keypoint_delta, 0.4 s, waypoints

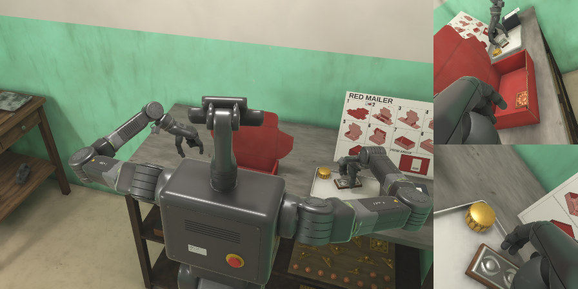R 489 1069 1187, 0 100 0, -13 0 99, 62, tips 15 8 125, 24 85 125, 7 85 125, -10 40 66, -22 39 59. L -120 950 1221, 18 98 -8, -98 18 -1, 36, tips 15 -11 125, 15 -82 125, 6 -43 74, -10 -40 66, -21 -39 59. Base. Camera 1944, -2 60 80, 100 3 0

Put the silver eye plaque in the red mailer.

R500517500t500500500i500500500m500500500r500500500l500500500 L500500500504499500496501500t500500500i500500500m500500500r500500500l500499499 B500500500
